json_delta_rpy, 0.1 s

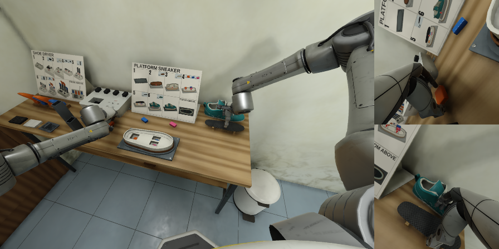R 645 -356 63, 4 9 -100, 91 -42 0, 77, tips 11 4 134, 25 98 135, 7 98 135, -11 98 131. L 813 293 21, 26 41 -87, -86 51 -2, 30, tips 13 -19 134, 16 -82 135, 7 -47 80, -11 -44 71. Base. Camera 135 -19 632, 67 -16 -73, -23 -97 0

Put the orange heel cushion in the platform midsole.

{"right": {"grip": 0.74}, "left": {"grip": 0.24}}
